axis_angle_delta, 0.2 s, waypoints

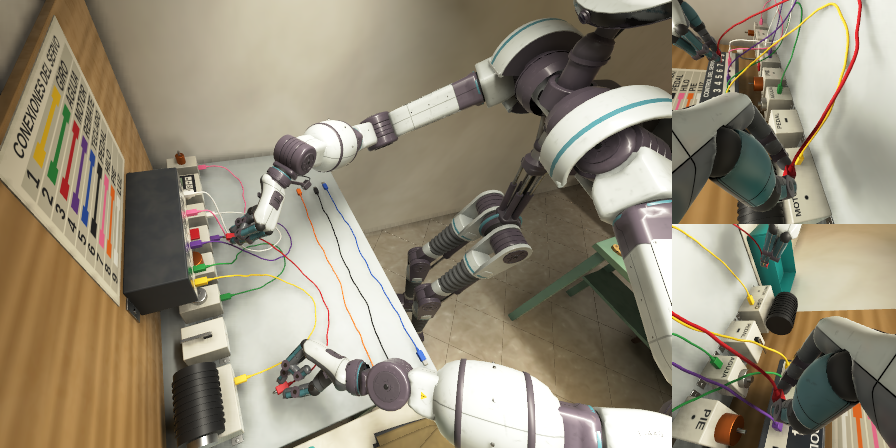R 802 218 221, 75 15 -64, -16 99 3, 2, tips 21 42 153, 24 73 155, 9 56 79. L 644 538 106, 68 36 -64, -50 86 -4, 2, tips 21 -42 153, 25 -72 156, 9 -56 79. Base. Camera 647 699 869, -12 -64 -76, -99 2 14

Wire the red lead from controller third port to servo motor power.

right position: 0.7 0.9 -0.3; rotation: 0.07 0.12 0.99 3.7; gripper: 0.0; thumb: 0.2 1.2 -0.4; index: 0.2 -1.3 -0.4; middle: 0.0 0.0 0.0
left position: 0.6 0.7 -0.8; rotation: -0.07 0.05 -1.00 3.1; gripper: 0.0; thumb: 0.3 -1.2 -0.3; index: 0.1 1.2 -0.4; middle: 0.0 0.0 0.0
base: 0.0 0.0 0.0
